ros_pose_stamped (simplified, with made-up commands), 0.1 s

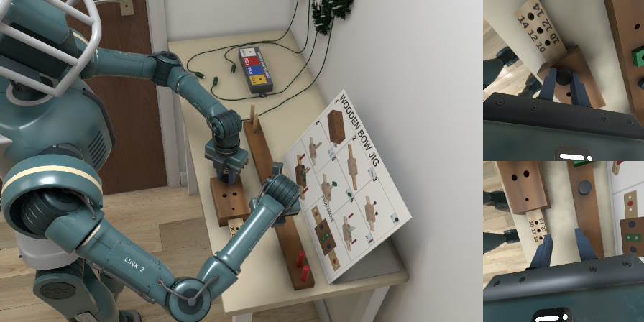R 507 -146 113, 0 35 -94, 100 0 0, 40. L 436 46 60, -1 -1 -100, 73 -68 0, 25. Base. Camera 245 -873 1185, 16 65 -75, 98 -21 3
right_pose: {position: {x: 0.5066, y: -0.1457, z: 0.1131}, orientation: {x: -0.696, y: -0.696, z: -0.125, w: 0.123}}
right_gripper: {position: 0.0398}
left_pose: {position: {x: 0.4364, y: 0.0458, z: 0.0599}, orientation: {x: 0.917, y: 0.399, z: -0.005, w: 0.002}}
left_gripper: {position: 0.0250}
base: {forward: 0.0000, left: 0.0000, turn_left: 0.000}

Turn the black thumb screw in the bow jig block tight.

right_pose: {position: {x: 0.5069, y: -0.1458, z: 0.1128}, orientation: {x: -0.697, y: -0.695, z: -0.124, w: 0.124}}
left_pose: {position: {x: 0.4377, y: 0.0460, z: 0.0589}, orientation: {x: 0.987, y: 0.162, z: -0.003, w: 0.004}}
left_gripper: {position: 0.0005}
